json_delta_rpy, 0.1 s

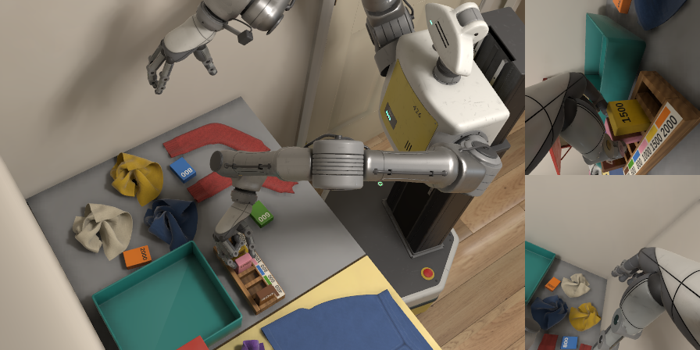R 678 -82 483, 0 0 -100, 100 0 0, 104, tips 9 -10 133, 25 112 135, 7 113 135, -11 113 131. L 628 171 65, -17 70 -69, -97 -23 0, 23, tips 14 -22 134, 16 -73 135, 7 -49 68, -11 -47 60. Base. Camera 873 760 1504, -22 -47 -85, -94 34 6

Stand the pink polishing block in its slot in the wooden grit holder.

{"left": {"grip": 0.20, "thumb": {"thumb_x": 0.4, "thumb_y": 15.3, "thumb_z": 3.1}, "index": {"index_x": -2.4, "index_y": -14.1, "index_z": 2.9}}}
